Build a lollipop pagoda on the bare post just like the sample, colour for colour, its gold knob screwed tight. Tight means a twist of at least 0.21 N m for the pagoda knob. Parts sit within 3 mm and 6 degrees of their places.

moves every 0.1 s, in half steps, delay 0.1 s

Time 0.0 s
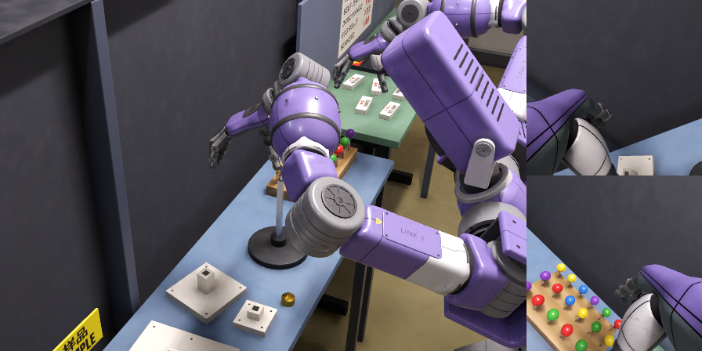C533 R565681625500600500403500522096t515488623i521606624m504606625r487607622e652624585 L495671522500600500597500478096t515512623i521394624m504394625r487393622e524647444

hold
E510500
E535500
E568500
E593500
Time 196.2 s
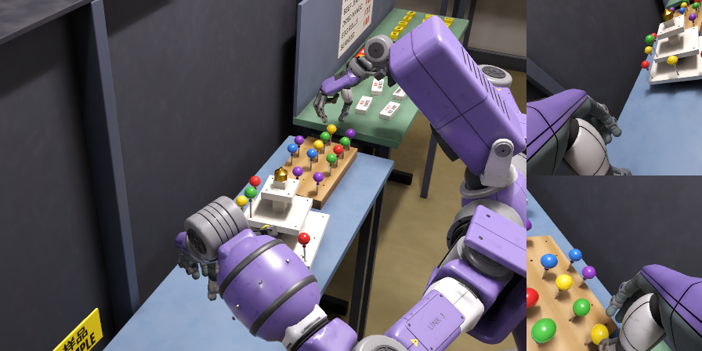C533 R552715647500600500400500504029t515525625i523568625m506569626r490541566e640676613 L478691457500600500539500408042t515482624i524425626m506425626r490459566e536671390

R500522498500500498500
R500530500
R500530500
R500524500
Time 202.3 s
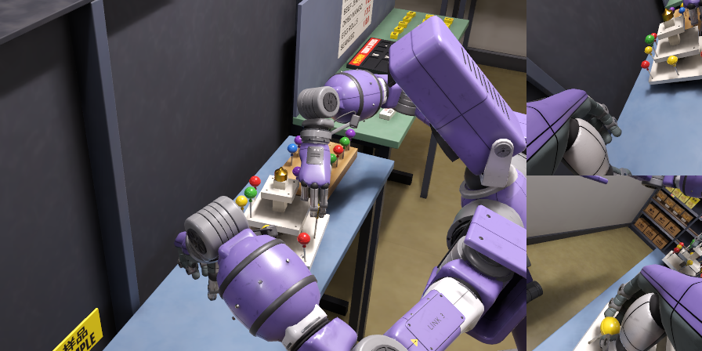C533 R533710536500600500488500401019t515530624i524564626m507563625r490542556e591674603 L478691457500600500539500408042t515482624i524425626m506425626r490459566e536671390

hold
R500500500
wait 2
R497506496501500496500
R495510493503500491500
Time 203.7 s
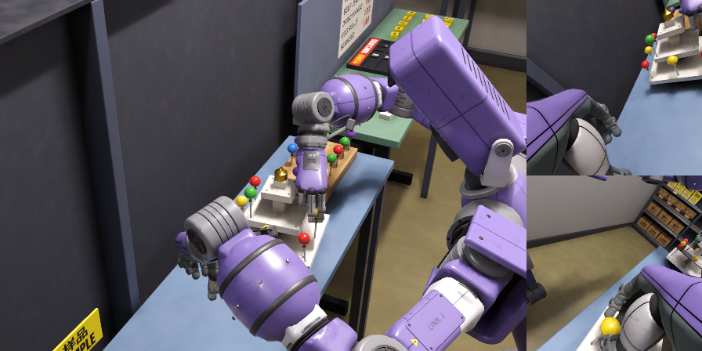C533 R532713535505600501488501401019t515529624i524564625m506563626r490543556e589675602 L478691457500600500539500408042t515482624i524425626m506425626r490459566e536671390

hold
Rr500499502
Rt500506499i500496499
Rt500505499r500500502
hold
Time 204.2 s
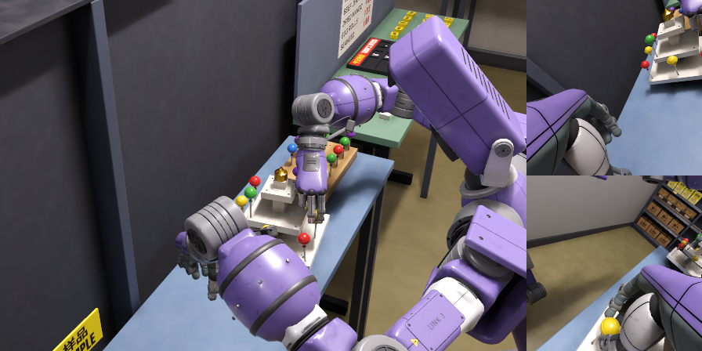C533 R532713535505600501488501401020t515529625i524564625m506563626r490542558e589675602 L478691457500600500539500408042t515482624i524425626m506425626r490459566e536671390

Ri499497499r500500501
Rt501505499
Rt501504499m500499499
Rt500501500i500499500m500499500
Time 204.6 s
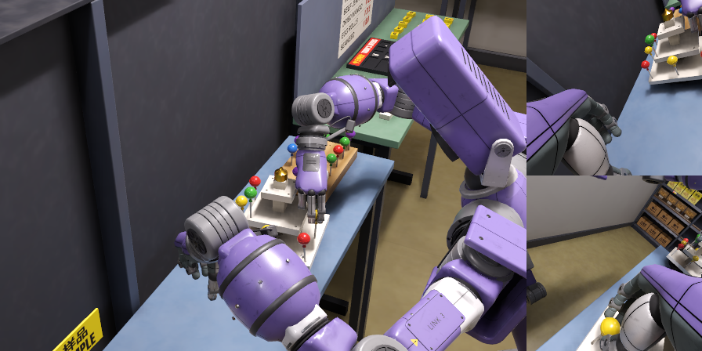C533 R532713535505600501488501401020t515529625i524564625m506563626r490542560e589675602 L478691457500600500539500408042t515482624i524425626m506425626r490459566e536671390

Rt500499500i501500500m500501500
Rt500499500i501501500m500502500
Rt500498500i500502500m500502500
Rt500498500i500503500m500503500
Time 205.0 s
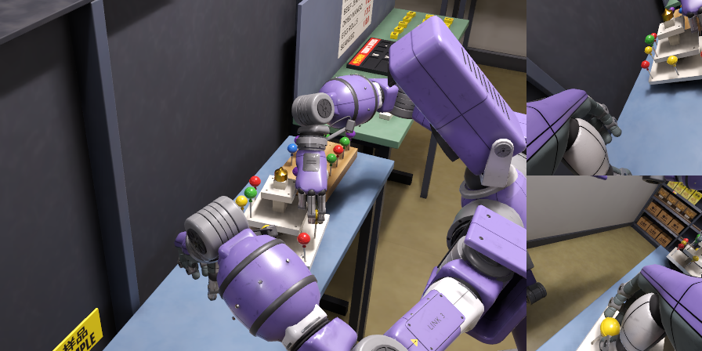C533 R532713535505600501488501401023t514527625i524565625m506565626r490542560e589675602 L478691457500600500539500408042t515482624i524425626m506425626r490459566e536671390

Rt500495500i500505500m500506500r500500501
Rt500497500i500504500r500499503
Rm500503500r500499505
hold
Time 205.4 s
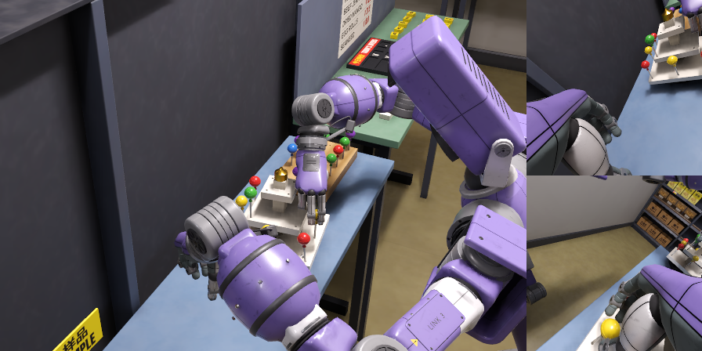C533 R532713535505600501488501401032t514524625i524569626m506570626r490541562e589675602 L478691457500600500539500408042t515482624i524425626m506425626r490459566e536671390

R500496502t501500500r500499503
R501476506
R504454513500506500500r500500501
R512452545500516500500
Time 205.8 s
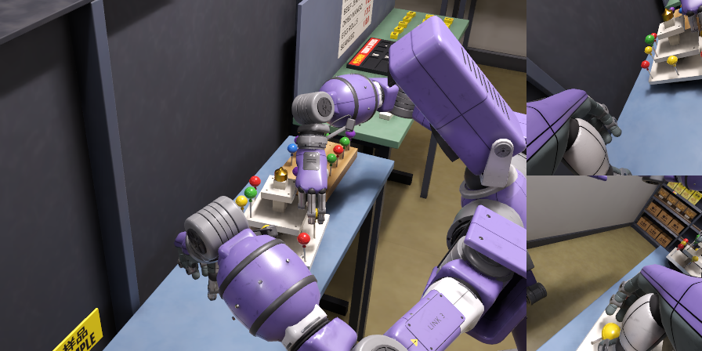C533 R532710536505600500488501401032t515524625i524570626m506571626r490540565e589673602 L478691457500600500539500408042t515482624i524425626m506425626r490459566e536671390

R517464578502526502500e562480532
R516480597500534502500e577486536
R513490599500538500500t500502499i499499500m500498499
R511496598500540500500
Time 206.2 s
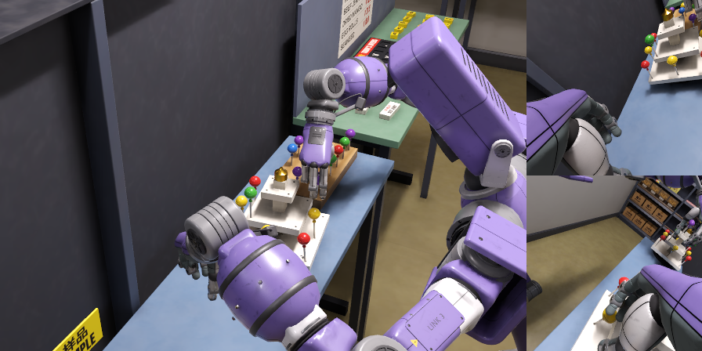C533 R535703552504600500468501405032t515524625i524570626m506571626r490540566e604671609 L478690457500600500539500408042t515482624i524425626m506425626r490459566e536671390

R509502590502538500500t500501500
R506506584502538502500i500499500
R506508582502538502500
R508510582500538502500e552500509
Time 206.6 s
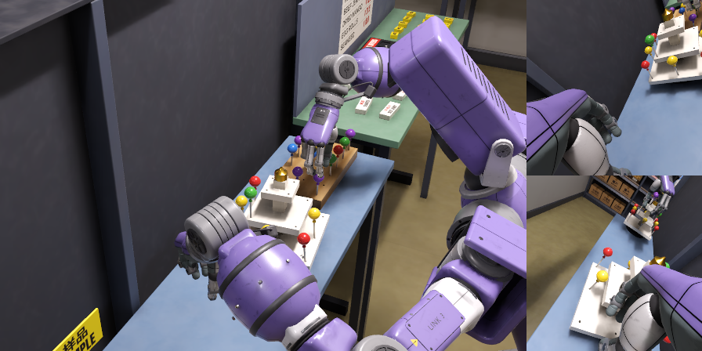C533 R537704571503600500443501418029t515525625i523569626m506569625r490540566e617672612 L478691457500600500539500408042t515482624i524425626m506425626r490459566e536671390

R509510580500538502500
R511510577502538500500
R509510578502538500500
R509512578502538502500
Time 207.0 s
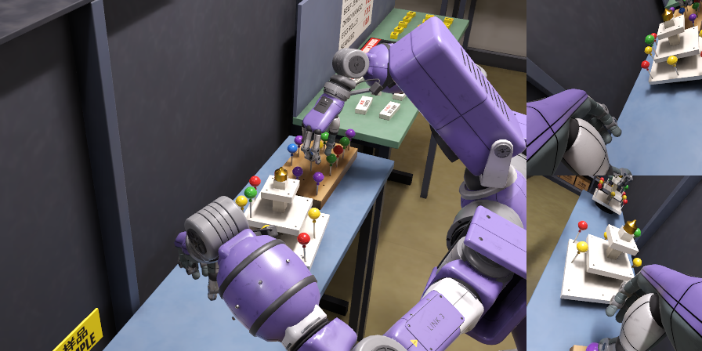C533 R539706587503600499423502437029t515525625i523568626m506569625r490540566e627673614 L478691457500600500539500408042t515482624i524425626m506425626r490459566e536672390

R511512579502540502500
R514512581500540502500
R512512581500538502500e535498500
R512514585502538502500
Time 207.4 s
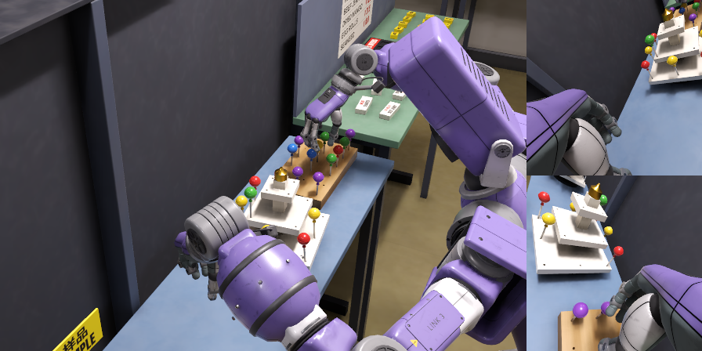C533 R541708604501600499408501461029t515525625i523568626m506569625r490540566e635674614 L478691457500600500539500408042t515482624i524425626m506425626r490459566e536672390

R513516589502538502500
R516518595500540500500
R514518597502538502500
R516518593502532502500
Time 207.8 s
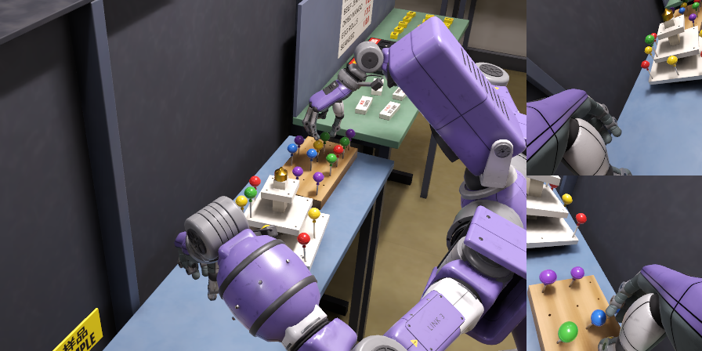C533 R544712623500600499401500488029t515525625i523568626m506569625r490540566e639675613 L478691457500600500539500408042t515482624i524425626m506425626r490459566e536672390

R513518577502524500500
R508512547502514500500
hold
hold
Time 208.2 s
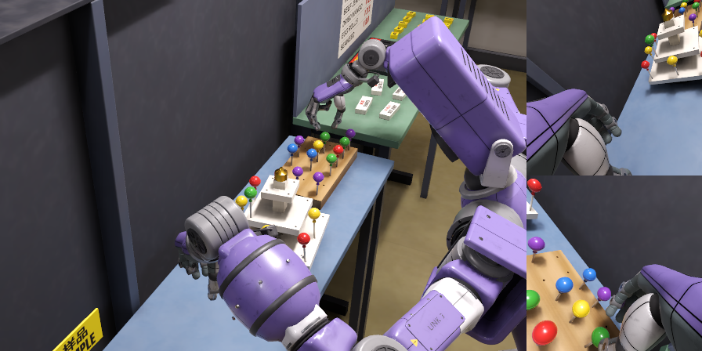C533 R546715637500600500400500503029t515525625i523568626m506569625r490540566e639676613 L478691458500600500539500408042t515482624i524425626m506425626r490459566e536672390

hold
R500500500
R500502500
R500512500
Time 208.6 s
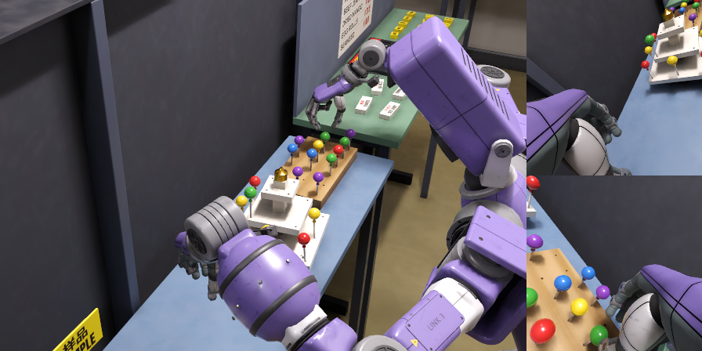C533 R546715637500600500400500503029t515525625i523568626m506569625r490540566e639676613 L478691457500600500539500408042t515482624i524425626m506425626r490459566e536672390

R502522498
R502528498
R500530498
R500524500
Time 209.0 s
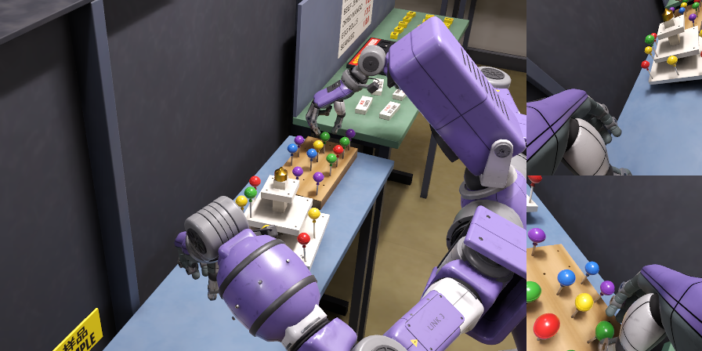C533 R547720636500600500400500503029t515525625i523568626m506569625r490540566e640678613 L478691457500600500539500408042t515482624i524425626m506425626r490459566e536672390

R500516500t500504500i500497500m500498500
R500510500t500506500i500495500m500496500
Ri500495500m500496500
Rt500505500i500494500m500496500
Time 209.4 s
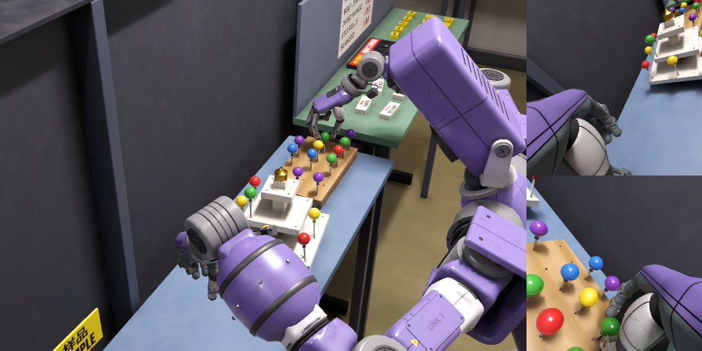C533 R547723636500600500400500503022t515529625i524565626m506566625r490540566e640678613 L478691457500600500539500408042t515482624i524425626m506425626r490459566e536672390

R500500500t500500499i500499500m500495500
Rt500504499i500498499m500499500
Rt501510498i499496499m500499499r500500498
Rt501511498i499496499r500500497
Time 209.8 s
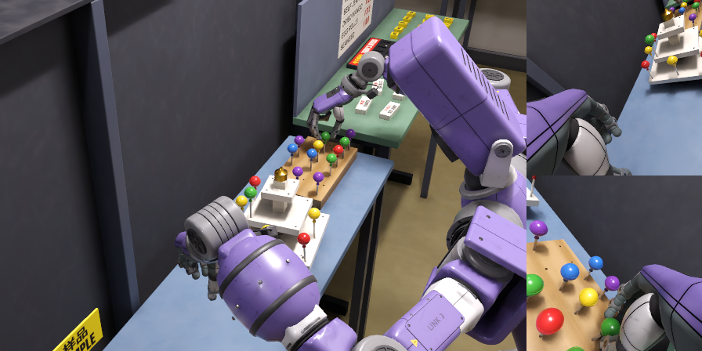C533 R547723636500600500400500503020t515529625i524564626m506565625r490540565e640678613 L478691457500600500539500408042t515482624i524425626m506425626r490459566e536672390

Rt501508498m500498499
Rt501506498r500500497
Rr500500497
R500496500t501507498
R500472500r500500497
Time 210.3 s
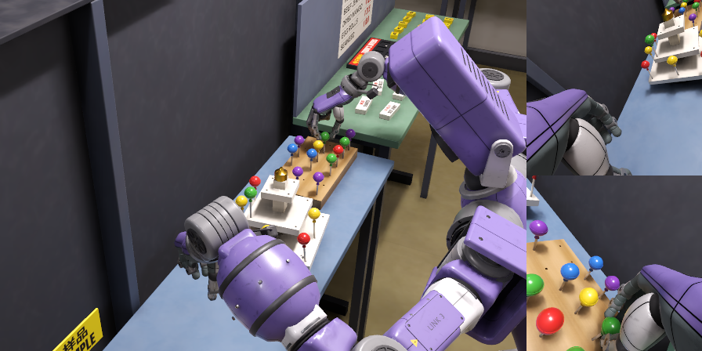C533 R547723636500600500400500503020t515530624i524564626m506565625r490540561e640678613 L478691457500600500539500408042t515482624i524425626m506425626r490459566e536672390

R500442498r500501498e498482500
R504414489498498500500r500501498e498474500
R508400474498494500500m500497498
R516406451500492500500t501508498r500501498
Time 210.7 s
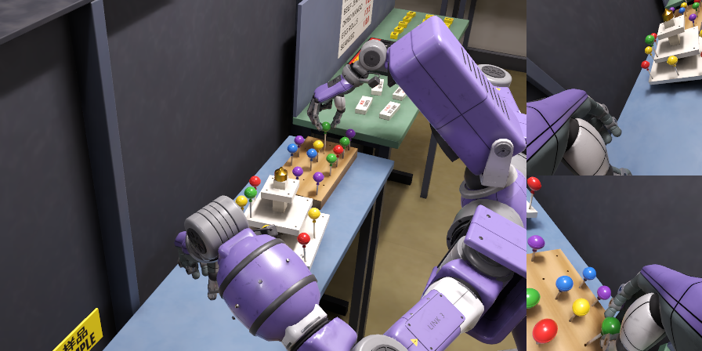C533 R547709635500600500400500502020t515530624i524564626m506565625r490541558e640674613 L478691457500600500539500408042t515482624i524425626m506425626r490459566e536671390

R520418430500492500500t501509498i499494498m500496499
R526438412500492498500
R526452400500490498500r500501499
R524468392500490500500
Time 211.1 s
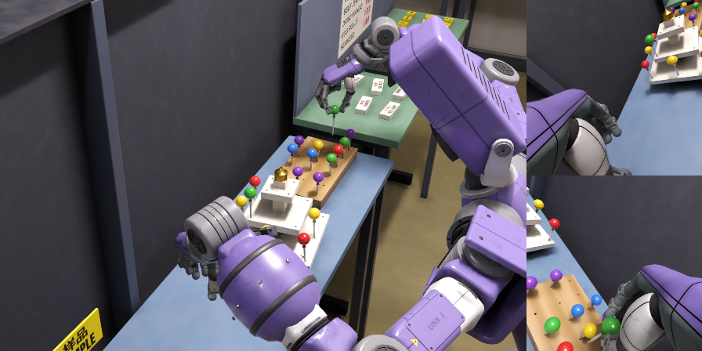C533 R552694620500600500400500496019t515530624i523563625m506564625r490542557e644672612 L478691457500600500539500408042t515482624i524425626m506425626r490459566e536671390

R522478389498490500500
R517484386498490498500
R509488385498488498500
R501490384498488500500e482484501
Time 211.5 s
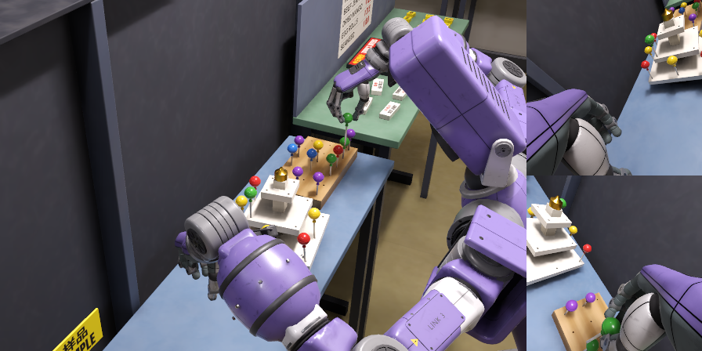C533 R556689597500600501401500489019t515530624i523563625m506564625r490543556e646671612 L478691457500600500539500408042t515482624i524425626m506425626r490459566e536671390

R493492386498488500500e468478503
R485492387498488498500e450472504
R477494386498488498500
R467496390500490500500
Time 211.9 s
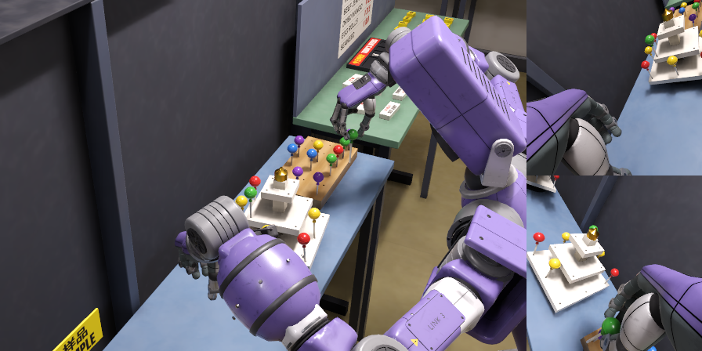C533 R554687573500600500402500480019t515530624i523563625m506564625r490543556e636665613 L478690457500600500539500408042t515482624i524425626m506425626r490459566e536671390

R459498393500490500500
R450498397498488500500e400464485
R442498398498488500500e394460473
R435498406498490500500
